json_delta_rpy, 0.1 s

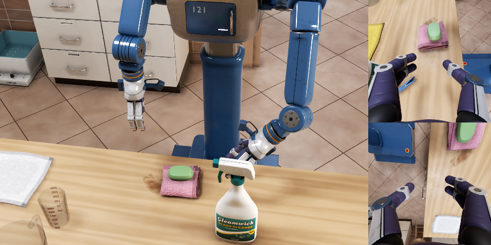R 503 -160 152, 1 2 -100, 99 13 1, 62, tips 0 -40 145, 12 39 147, -12 39 146. L 598 113 95, 11 -71 -70, -99 -1 -15, 53, tips 0 36 146, 12 -34 147, -12 -35 146. Camera 1586 227 1113, -73 -17 -66, -19 98 -5

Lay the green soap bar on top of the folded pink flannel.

{}
